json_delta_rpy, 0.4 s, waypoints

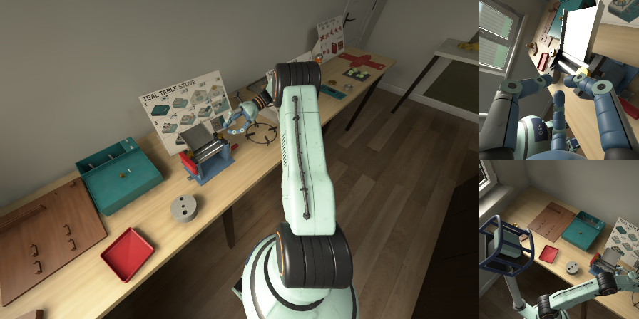R 487 -208 196, 19 91 -37, -4 -37 -93, 20, tips 0 -20 146, 14 8 145, -15 9 145. Base. Camera 24 157 700, 46 -43 -78, -69 -73 0

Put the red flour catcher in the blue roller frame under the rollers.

{"arm": {"position": {"x": -20.5, "y": 109.8, "z": 9.6}, "rotation": {"roll": -12.0, "pitch": 0.9, "yaw": 3.9}, "grip": 0.18, "thumb": {"thumb_x": 0.0, "thumb_y": -1.0, "thumb_z": 1.0}, "index": {"index_x": 4.0, "index_y": 2.0, "index_z": 2.0}, "middle": {"middle_x": -3.0, "middle_y": 2.0, "middle_z": 2.0}}}
